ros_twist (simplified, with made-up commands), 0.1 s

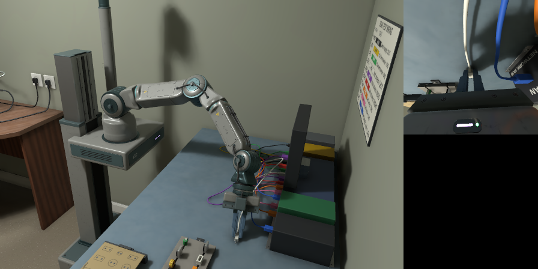R 692 -319 17, 7 -50 -86, 99 13 0, 11. Base. Camera 838 -1073 710, -31 85 -43, 93 36 3

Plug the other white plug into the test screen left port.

twist: {linear: {x: 0.003, y: 0.014, z: 0.160}, angular: {x: 0.00, y: -0.01, z: 0.09}}
gripper: {position: 0.000}
cmd_vel: {linear: {x: 0.000, y: 0.000}, angular: {z: 0.00}}
